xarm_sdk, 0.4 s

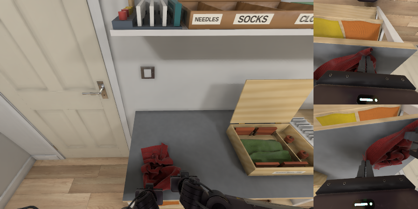R 364 -112 884, 55 0 -84, 1 100 0, 2. L 328 29 818, 46 -2 -89, 2 100 -1, 3. Base. Head 0 42. Camera 137 -1 1548, 74 0 -67, 0 -100 0
right.set_servo_cartesian([364.1, -112.3, 883.6, 179.8, 33.1, 179.4])
right.set_gripper_position(17)
left.set_servo_cartesian([327.6, 28.6, 817.8, -179.4, 27.3, 179.3])
left.set_gripper_position(20)
base.move(0.0, 0.0, 0.0)
head.move(-0.1, 42.0)

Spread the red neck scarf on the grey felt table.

right.set_servo_cartesian([365.5, -112.8, 885.0, 180.0, 33.2, 179.4])
right.set_gripper_position(0)
left.set_servo_cartesian([327.6, 30.9, 820.0, -179.9, 27.3, 179.0])
left.set_gripper_position(0)
base.move(0.0, 0.2, 0.0)
